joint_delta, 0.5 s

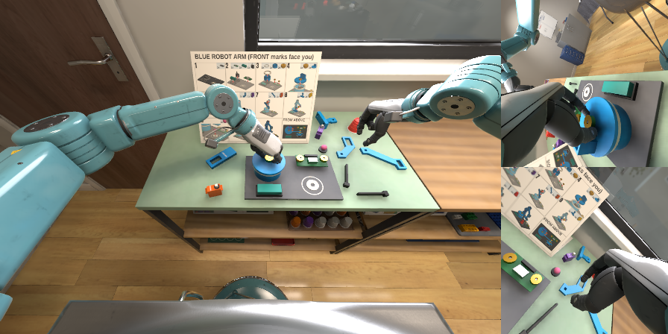R joints 84 70 -68 118 61 -72 49, 529 -321 943, 0 0 -100, 100 0 0, 17, tips 15 24 124, 16 70 125, 6 44 74. L joints 88 20 -83 89 99 -54 -63, 499 -55 882, 28 -19 -94, 47 88 -3, 14, tips 14 -26 124, 18 -64 124, 6 -45 63. Torso joints 230. Base. Camera 174 0 1274, 59 0 -80, 1 -100 0

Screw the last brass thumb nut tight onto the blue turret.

R500500500500500500500499t500500500i500500500m500499500 L527520454585339571781486t510494498i499502500m500500500 B500500500
